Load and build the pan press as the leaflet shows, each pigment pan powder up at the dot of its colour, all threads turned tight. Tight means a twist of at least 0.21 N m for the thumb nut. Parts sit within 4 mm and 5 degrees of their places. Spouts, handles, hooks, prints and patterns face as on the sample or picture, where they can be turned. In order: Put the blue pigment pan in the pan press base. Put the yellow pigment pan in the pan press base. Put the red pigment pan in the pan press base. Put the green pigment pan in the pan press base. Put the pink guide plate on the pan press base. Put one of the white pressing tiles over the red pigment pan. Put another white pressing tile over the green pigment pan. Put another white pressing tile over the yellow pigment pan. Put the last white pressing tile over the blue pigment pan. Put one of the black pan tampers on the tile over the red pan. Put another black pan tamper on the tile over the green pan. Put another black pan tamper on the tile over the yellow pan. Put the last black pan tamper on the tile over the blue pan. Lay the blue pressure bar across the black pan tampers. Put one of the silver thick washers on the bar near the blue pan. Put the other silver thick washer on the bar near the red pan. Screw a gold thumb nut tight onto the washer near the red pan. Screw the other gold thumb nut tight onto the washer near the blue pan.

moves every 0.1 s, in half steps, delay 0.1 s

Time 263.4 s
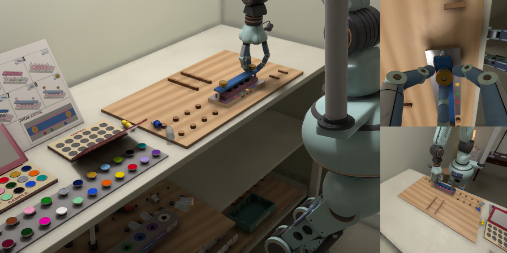C530 R545676655500600500527500404027t500480647i519511647m481511647e570539616

R500500498500504500500i499500500m501500500
R500500498500546500500t500504498i495497498m504498498
R500500500500588500500t500509496i491495495m508496495
R500500500500608500500t500511495i489493494m510494495
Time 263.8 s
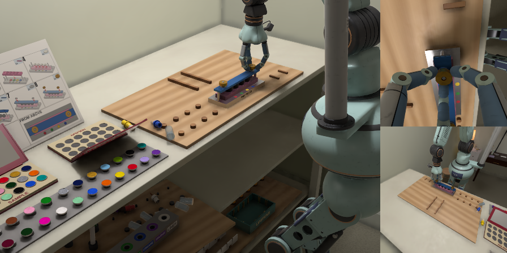C530 R545676655499600500507500400024t500481647i518510647m483510646e570539616

R502500500500612500500
R500500498500610500500m508494496
R500500498500610500500
R500500498500612500500i490494495m508494496
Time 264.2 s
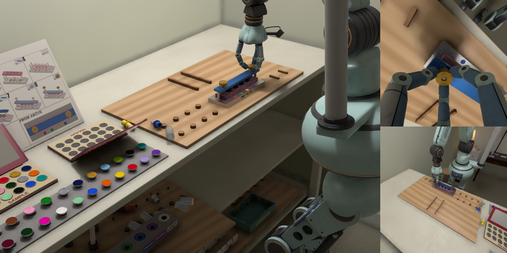C530 R545676656499600501431500427022t500482647i517509646m484510646e570539616

R500498498500612500500
R500498498500612500500
R500500498500612500500
R498500498500612502500
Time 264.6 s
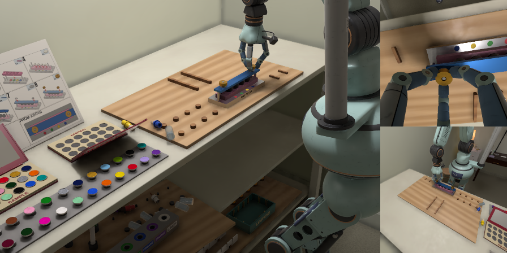C530 R545676656500600501400500502022t500482647i517510646m483509646e570539616

R498500500500612502500
R498500500500612500500
R498500500500612500500
R498500500500610500500
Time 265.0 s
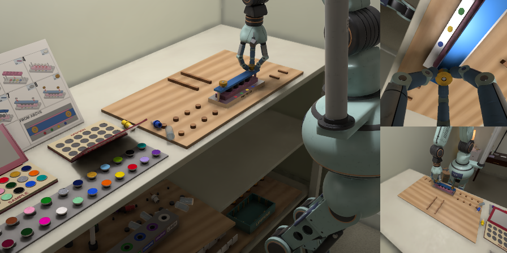C530 R546676655500600501427499568022t500482647i517510646m483509646e570539616

R498498500500612502500
R498500500500612502500
R498500500500612500500
R498500502500612500500
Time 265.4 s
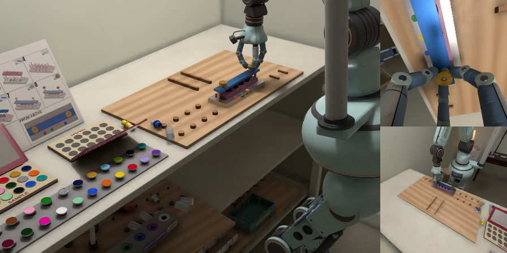C530 R546676655499600500501500600022t500482646i517510646m483509646e570539616

R498500502500610500500
R500498502502612500500i491493495m509493495
R500500502502612500500
R498500502500612500500
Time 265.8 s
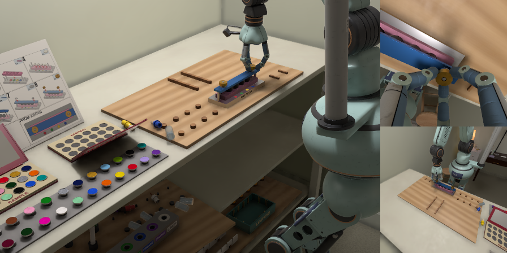C530 R545676655500600501581500559022t500482646i517510646m483509646e570539616

R500500502500612502500
R500500502500612500500
R500500500500612500500
R500500500500612500500
